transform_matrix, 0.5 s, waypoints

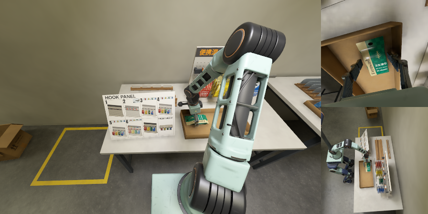R 478 -121 38, 1 -27 -96, 100 5 0, 89. Base. Camera -1 134 716, 66 -1 -75, -2 -100 0
matrix: -0.048 0.999 0.009 0.478 0.962 0.049 -0.267 -0.121 -0.267 -0.004 -0.964 0.038; gripper: 0.089
base: 0.000 0.000 0.000

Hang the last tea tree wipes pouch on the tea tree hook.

matrix: -0.049 0.999 0.013 0.478 0.962 0.050 -0.268 -0.123 -0.268 -0.001 -0.963 0.032; gripper: 0.066
